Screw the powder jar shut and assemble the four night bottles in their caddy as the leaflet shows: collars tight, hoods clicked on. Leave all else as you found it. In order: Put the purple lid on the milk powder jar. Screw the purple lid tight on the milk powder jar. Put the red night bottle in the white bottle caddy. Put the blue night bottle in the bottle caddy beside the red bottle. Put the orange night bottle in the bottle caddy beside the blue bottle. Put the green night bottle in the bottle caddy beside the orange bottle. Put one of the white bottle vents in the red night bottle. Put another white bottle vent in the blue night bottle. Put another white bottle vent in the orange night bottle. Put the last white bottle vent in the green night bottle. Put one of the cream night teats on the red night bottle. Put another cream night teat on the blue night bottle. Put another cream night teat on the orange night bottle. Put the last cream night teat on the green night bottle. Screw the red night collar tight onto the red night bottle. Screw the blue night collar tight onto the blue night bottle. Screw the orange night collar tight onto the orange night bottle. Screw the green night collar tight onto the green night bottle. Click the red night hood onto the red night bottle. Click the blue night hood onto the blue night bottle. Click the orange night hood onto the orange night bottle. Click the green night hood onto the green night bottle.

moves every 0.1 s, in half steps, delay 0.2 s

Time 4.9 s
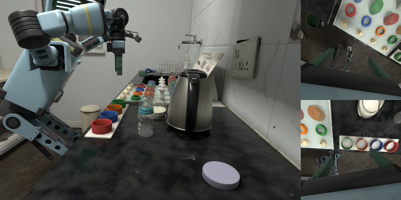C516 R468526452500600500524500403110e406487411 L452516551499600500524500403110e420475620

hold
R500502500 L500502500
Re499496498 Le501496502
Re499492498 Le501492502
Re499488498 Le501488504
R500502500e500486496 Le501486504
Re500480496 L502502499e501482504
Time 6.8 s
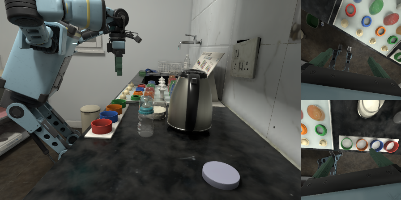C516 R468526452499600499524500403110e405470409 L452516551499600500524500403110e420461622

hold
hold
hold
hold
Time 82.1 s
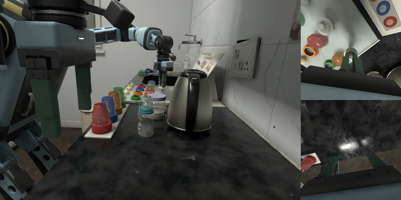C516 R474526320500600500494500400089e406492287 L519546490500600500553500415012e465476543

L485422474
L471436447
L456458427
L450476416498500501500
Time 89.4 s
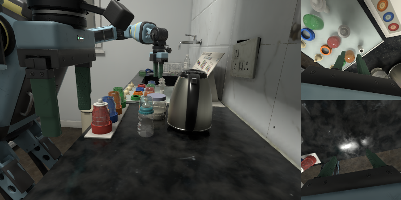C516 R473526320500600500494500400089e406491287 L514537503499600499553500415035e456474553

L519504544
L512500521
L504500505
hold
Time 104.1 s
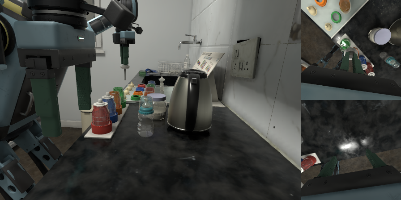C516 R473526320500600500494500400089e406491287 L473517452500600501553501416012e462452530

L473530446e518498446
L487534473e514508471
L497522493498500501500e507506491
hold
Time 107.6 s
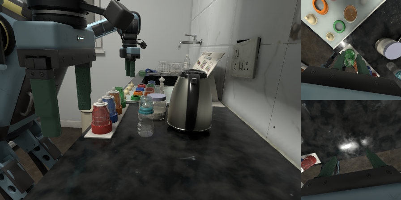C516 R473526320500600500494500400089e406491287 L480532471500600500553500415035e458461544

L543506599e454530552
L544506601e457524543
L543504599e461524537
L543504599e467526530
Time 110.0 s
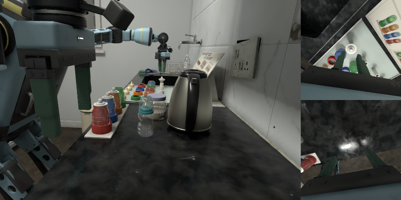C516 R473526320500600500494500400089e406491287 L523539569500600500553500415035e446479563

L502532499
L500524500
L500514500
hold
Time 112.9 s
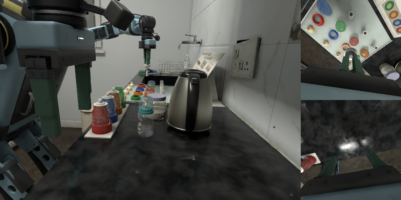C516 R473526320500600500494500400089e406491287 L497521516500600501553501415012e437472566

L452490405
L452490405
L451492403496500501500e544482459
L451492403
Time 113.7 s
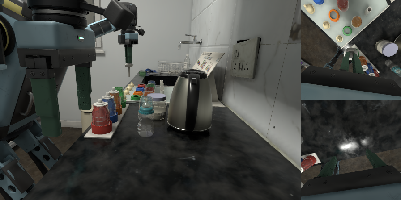C516 R473526320500600500494500400089e406491287 L475516475500600501553500415012e453460549

L475530452
L489532477
L496522491
hold
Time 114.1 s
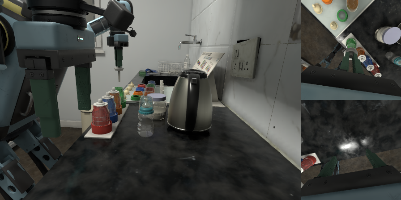C516 R473526320500600500494500400089e406491287 L467520460500600501553500415012e461455536

hold
hold
L500520500
L500544500
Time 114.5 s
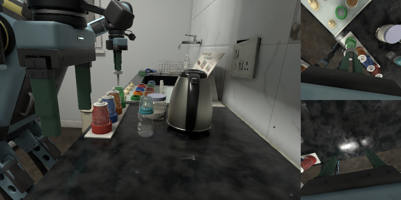C516 R473526320500600500494500400089e406491287 L467523458500600500553500415012e462456535

L500558500
L500560500e516524496
L500550500e512518493
L500538500e510516498
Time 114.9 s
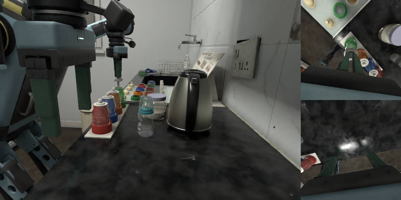C516 R473526320500600500494500400089e406491287 L467533458500600500553500415012e465460534

L500528500e508514499
L500522500e506508498
L500512500
hold
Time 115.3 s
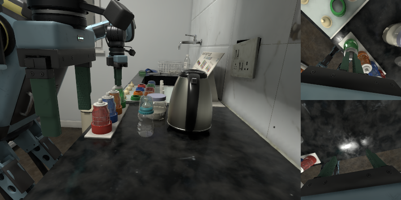C516 R473526320500600500494500400089e406491287 L467541458500600500553500415012e467464533

hold
hold
L500504500
L500502500501500502511
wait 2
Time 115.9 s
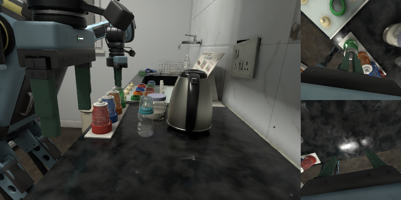C516 R473526320500600500494500400089e406491287 L467541458500600500553500415012e467464533

hold
hold
hold
L501482502
L500464506499500498530
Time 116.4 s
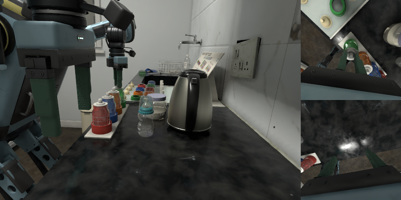C516 R473526320500600500494500400089e406491287 L467542458500600500553501415023e468464533

L500462528
L498472556
L498492578
L501514590e442530583
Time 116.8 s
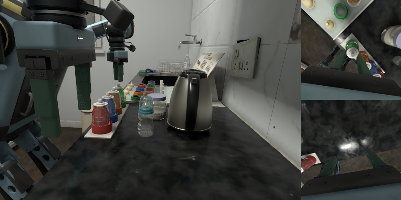C516 R473526320500600500494500400089e406491287 L467535463501600500553500415045e464462536

L501530592e437538580
L502536587e436542572
L501542573
L500548556
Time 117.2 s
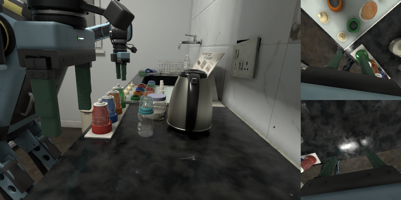C516 R473526320500600500494500400089e406491287 L467539482500600500553500415053e452468555

L500546532
L500534515
L500518504
hold
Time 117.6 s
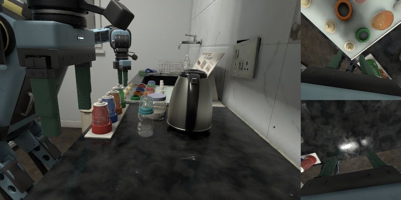C516 R473526320500600500494500400089e406491287 L467548492500600500553500415053e443477564

hold
L500500500
L500504500
L499520503
L498538505
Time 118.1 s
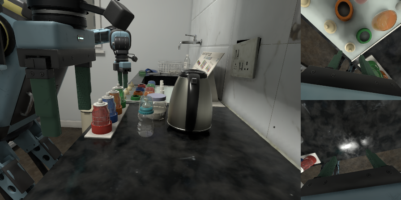C516 R473526320500600500494500400089e406491287 L467550493500600500553500415053e443479565

L500550504
L501554502e512516497
L500546500
L500534500
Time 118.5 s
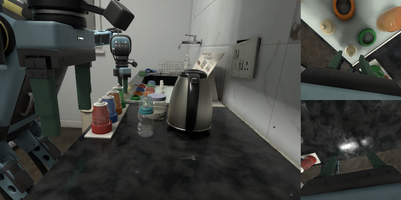C516 R473526320500600500494500400089e406491287 L466558493500600500553500415053e443482565

L500518500
hold
hold
L500498500500500500469
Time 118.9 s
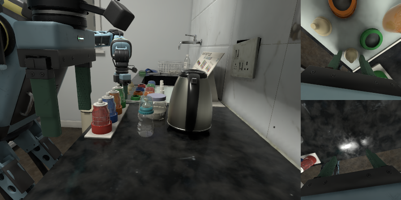C516 R473526320500600500494500400089e406491287 L466565493500600500553500415053e445484564

hold
hold
hold
hold
hold
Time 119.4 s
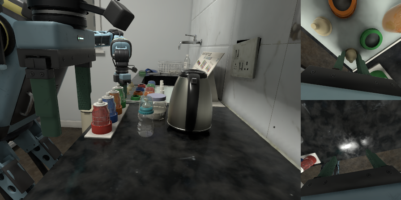C516 R473526320500600500494500400089e406491287 L466564493500600500553500415032e445484564

hold
hold
L500480500
L500458500500500500495
L500434496
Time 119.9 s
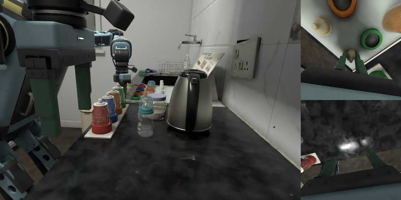C516 R473526320500600500494500400089e406491287 L466564493500600500553500415026e445484564

L499416487e494458496
L498410473
L498412456
L497426437
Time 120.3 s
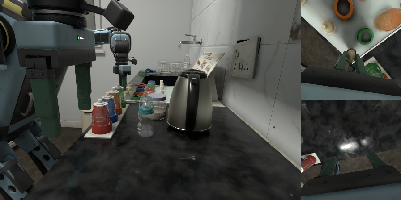C516 R473526320500600500494500400089e406491287 L467551492500600500553500415025e443479564

L496444418e557442432
L497468405e566446416
L499484397e568458405
L498494396e563468398
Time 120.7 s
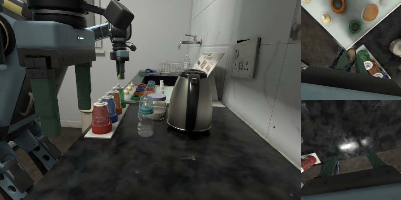C516 R473526320500600500494500400089e406491287 L466534479500600500553500415025e452467554

L496498396498500501500e555476395
L496500396e547482396
L498500396e539486397
L497500394e531490393
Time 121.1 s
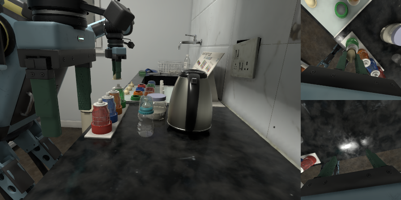C516 R473526320500600500494500400089e406491287 L465532456500600501553501415025e466459531

L497498394e523492394
L496498396e516498399
L498498396e510502399
L498500396e504506400
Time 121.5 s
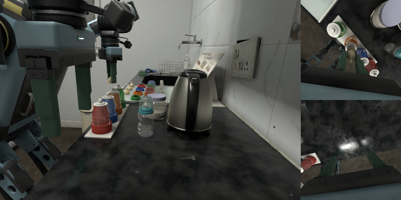C516 R473526320500600500494500400089e406491287 L464532433500600501554501416025e473456507

L499498397e498510402
L498498406e494512412
L500498416e489510423
L499500436
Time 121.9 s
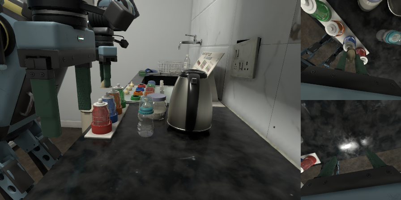C516 R473526320500600500494500400089e406491287 L463532410500600501554501416025e474457485

L498500456
L500500478
hold
hold
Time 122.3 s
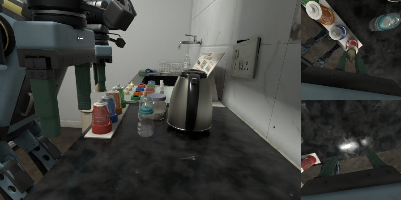C516 R473526320500600500494500400089e406491287 L463532396500600500553500415025e471460471

hold
L500516500
L500530500
L500532500
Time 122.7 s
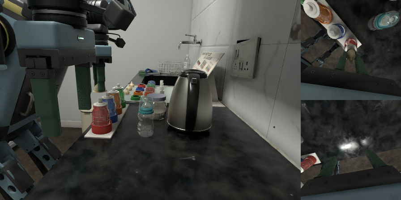C516 R473526320500600500494500400089e406491287 L463532395500600500553500415025e471460470

L500528500
L500524500
L500518500
L500510500
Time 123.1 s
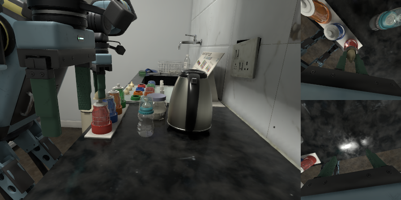C516 R473526320500600500494500400089e406491287 L463538395500600500553500415025e472463469

hold
hold
hold
L500500500501500502510
L500500500501500502506
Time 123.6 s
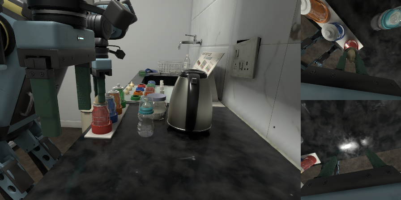C516 R473526320500600500494500400089e406491287 L463541395500600500553500415025e473464469

L500500500500500500500
hold
L500500500500500500515
hold
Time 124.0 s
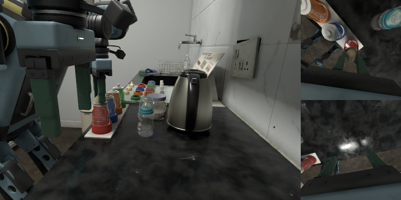C516 R473526320500600500494500400089e406491287 L463541395500600500553500415031e473464469

hold
hold
hold
hold
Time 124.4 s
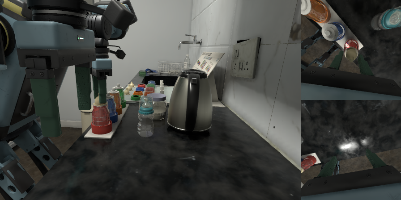C516 R473526320500600500494500400089e406491287 L463541395500600500553500415046e473464469

L500478500
L501454504500500500506
L502440521e494464528
L500440545e496458549
L501460575
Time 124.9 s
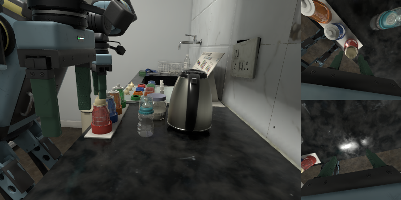C516 R473526320500600500494500400089e406491287 L463536395500600500553500415047e472462470

L504488599500500500500
L504506610
L504514610
L504516610e495500607
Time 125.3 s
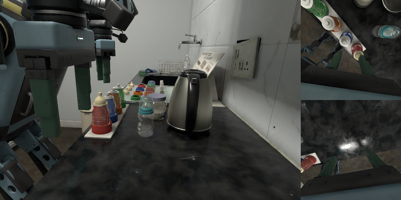C516 R473526320500600500494500400089e406491287 L464527410500600500553500415052e473456486

L504514610e486500606
L502514611e481508611
L504514608e476516608
L504516608e468520609
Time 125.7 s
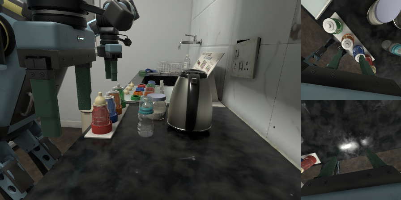C516 R473526320500600500494500400089e406491287 L465530434500600500554500416052e472456510

L504516610e457524609
L504514610502500499500e447530611
L504514608e438534606
L504514608e428536601
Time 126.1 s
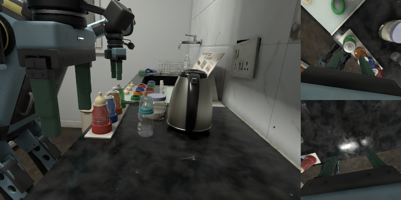C516 R473526320500600500494500400089e406491287 L466533459500600499553500415052e465460535

L505514607
L504514610
L504514610
L506516609
